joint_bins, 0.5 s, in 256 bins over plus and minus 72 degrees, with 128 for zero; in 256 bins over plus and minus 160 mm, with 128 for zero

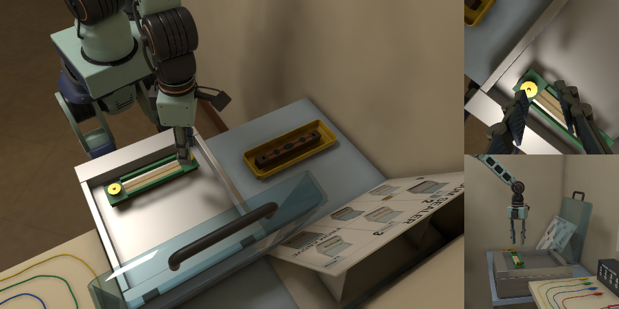R joints -13 14 -19 119 7 47 121, 431 -31 213, 2 0 -100, 75 -66 1, 38. Torso joints 364. Base. Camera 820 -252 805, -43 39 -81, 63 77 4

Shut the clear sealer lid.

137 127 128 100 127 147 100 65 128 128 128 128
